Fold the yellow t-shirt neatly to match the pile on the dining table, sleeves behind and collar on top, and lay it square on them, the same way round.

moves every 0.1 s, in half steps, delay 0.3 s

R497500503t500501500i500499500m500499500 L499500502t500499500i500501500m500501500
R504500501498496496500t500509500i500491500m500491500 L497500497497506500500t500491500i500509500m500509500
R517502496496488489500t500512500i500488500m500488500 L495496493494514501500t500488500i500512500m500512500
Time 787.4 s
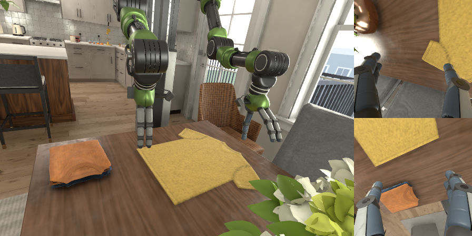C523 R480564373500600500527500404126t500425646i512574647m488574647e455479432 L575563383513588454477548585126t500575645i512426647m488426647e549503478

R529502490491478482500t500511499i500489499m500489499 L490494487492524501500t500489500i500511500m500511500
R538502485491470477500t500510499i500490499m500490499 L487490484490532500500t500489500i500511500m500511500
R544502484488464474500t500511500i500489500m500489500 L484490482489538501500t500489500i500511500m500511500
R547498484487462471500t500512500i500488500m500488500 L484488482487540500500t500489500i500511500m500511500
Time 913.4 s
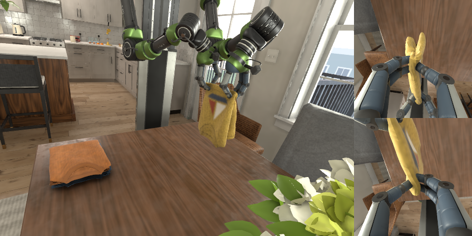C523 R537537433525597493409520464002t500492641i512511645m488512645e448517487 L553537408509598518408515463002t500509642i512489644m488490644e545505485

hold
B500499500
B499495502
B498489504
L496500502 B498483507
B497477509
B496471512
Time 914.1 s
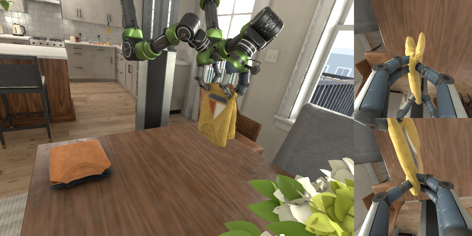C523 R537537433524597493409520464002t500492641i512511645m488512645e448517487 L553537408509598518409515462002t500509642i512489644m488490644e544505485

B495465514
B495460516
B495456518
B494451520
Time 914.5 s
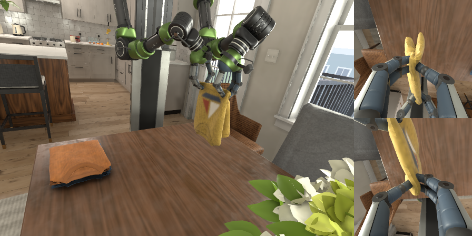C523 R529537433525597494410520461002t500492641i512511645m488512645e440517485 L546537409508598518410515460002t500509642i512489644m488490644e536505486

B494446522
B493442524
B493438525
B492435526
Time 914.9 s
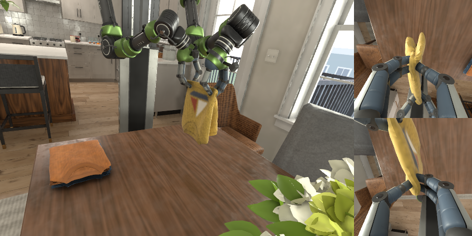C523 R516537433525597495413520456002t500492641i512511645m488512645e425517481 L534537410507598519412515455002t500509642i512489644m488490644e521505487

B492432527
B492430528
B492428529
B492427530
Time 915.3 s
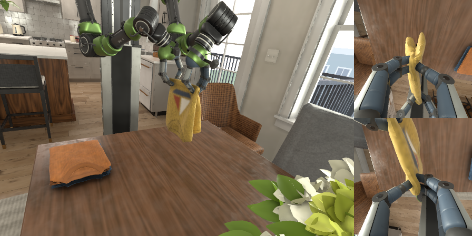C523 R499537433525597497416520450002t500492641i512511645m488512645e403517473 L520537410506598519415515449002t500509642i512489644m488490644e499505486

B492426530
B491425530
B491425530
B491426530
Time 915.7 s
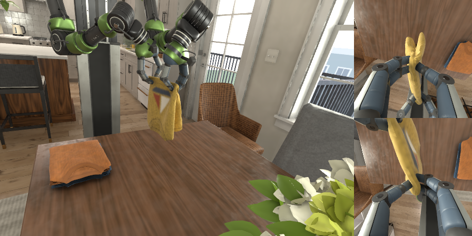C523 R476537429526597499421520442002t500492641i512511645m488512645e380517462 L498537409504598520421515441002t500509642i512489644m488490644e474505483

B492428530
B492429529
B492431528
B492434527
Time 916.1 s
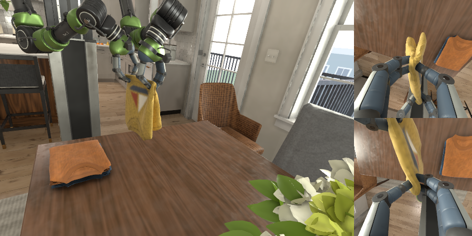C523 R454537424526597501426520436002t500493641i512511645m488512645e356517448 L478537406502598520426515434002t500509642i512489644m488490644e448505478

B493437526
B493440524
B493444522
B494448521
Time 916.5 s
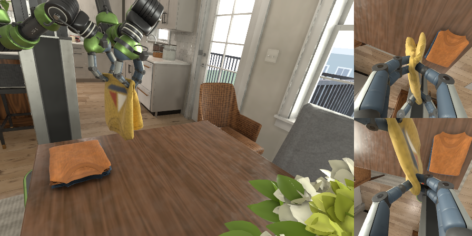C523 R436537418525597504432521430002t500493641i512511645m488512645e335517434 L461537402501598520432515428002t500509642i512489644m488490644e424505471

B495453519
B495458517
B495464515
B496469513
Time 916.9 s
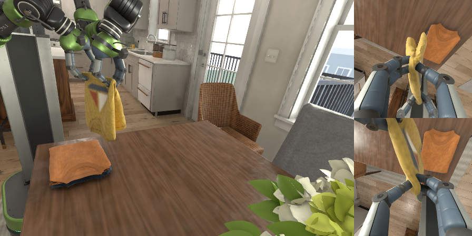C523 R420537412525597505437521425002t500493641i512511645m488512645e319517420 L447537398499598520437515424002t500509642i512489644m488490644e405505463

B496475510
B497480508
B498486506
B499492503
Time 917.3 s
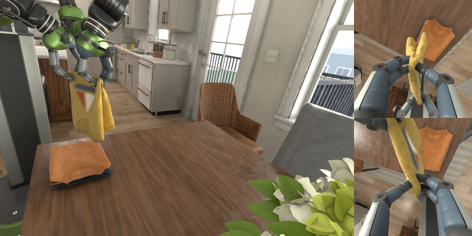C523 R411537407525597506440521423002t500493641i512511645m488512645e309517411 L438537394499598520440515421002t500509642i512489644m488490644e393505458

hold
hold
hold
hold
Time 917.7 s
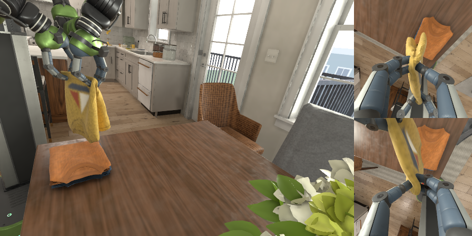C523 R408537406525597507441521422002t500493641i512511645m488512645e304517407 L435537393498598520441515421002t500509642i512489644m488490644e388505456

hold
hold
hold
hold
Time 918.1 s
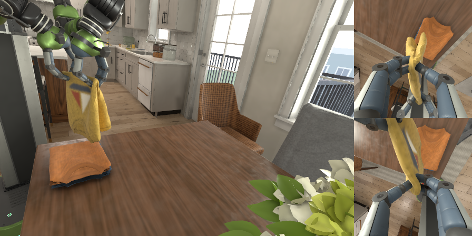C523 R409537406525597507441520422002t500493641i512511645m488512645e304517407 L436537394498598520441515421002t500509642i512489644m488490644e388505456

hold
hold
hold
hold
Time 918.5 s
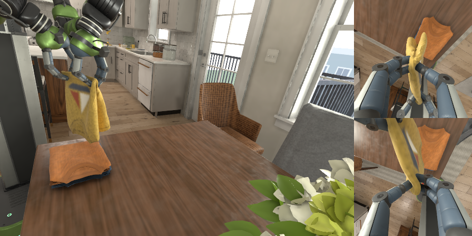C523 R408537406525597507441520422002t500493641i512511645m488512645e304517407 L435537393498598520441515421002t500509642i512489644m488490644e388505456

hold
hold
hold
hold
